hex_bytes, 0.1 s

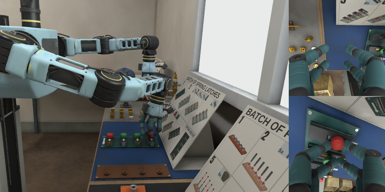R 28 371 876, -22 97 -11, 45 0 -89, 17, tips 18 -15 130, 19 18 131, -19 6 127, -19 -3 127. L 26 229 1093, 0 100 -1, 10 -1 -99, 30, tips 19 23 131, 19 -23 131, -19 -23 131, -19 23 131. Base. Camera 419, 1 24 97, 100 -4 0

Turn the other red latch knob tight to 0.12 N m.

8087D77FF89B802A81FB6800800800800800800800800800800800800800800800800800800BB7800800800800800800800800800800800800800800800
